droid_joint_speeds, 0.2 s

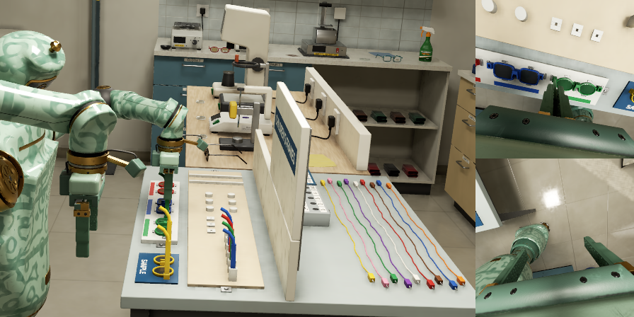R joints 34 139 -12 130 164 -91 45, 287 -379 227, 0 0 -100, 0 -100 0, 110. L joints 100 68 -85 123 131 -115 93, 413 303 76, 0 0 -100, 0 -100 0, 7. Torso joints 288. Base. Camera 440 -1661 751, 7 96 -28, 100 -6 6

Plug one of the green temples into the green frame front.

[-0.01, 0.00, 0.00, -0.01, 0.00, 0.00, 0.00, 0.00, -0.02, 0.00, 0.00, -0.01, -0.02, 0.01, -0.01, 1.00, 0.000, 0.000, 0.000, 0.00]
